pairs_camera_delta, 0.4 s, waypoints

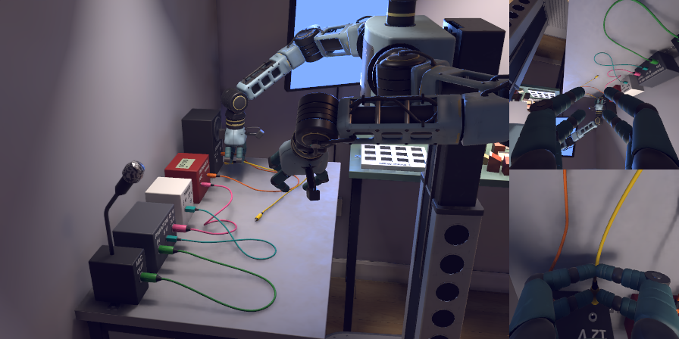R -60 -14 1695, 1 91 41, -13 41 -90, 0, tips 19 -4 108, 19 8 108, -19 10 108, -19 -9 107. L 78 16 999, -9 41 91, -99 7 -13, 25, tips 19 21 131, 19 -20 131, -19 -20 131, -19 21 131. Base. Camera 717, -2 -91 -41

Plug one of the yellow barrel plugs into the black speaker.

R: position x=-12 y=-2 z=+2 rotation rx=+0.3 ry=+0.7 rz=+4.1 grip=+1 thumb thumb_x=+0 thumb_y=+6 thumb_z=-5 index index_x=+0 index_y=-10 index_z=-8 middle middle_x=+0 middle_y=-8 middle_z=-6 ring ring_x=+0 ring_y=+7 ring_z=-5 | L: position x=+0 y=+0 z=+0 rotation rx=+0.1 ry=+0.0 rz=+0.0 grip=+1 index index_x=+0 index_y=+0 index_z=+0 ring ring_x=+0 ring_y=+1 ring_z=+0
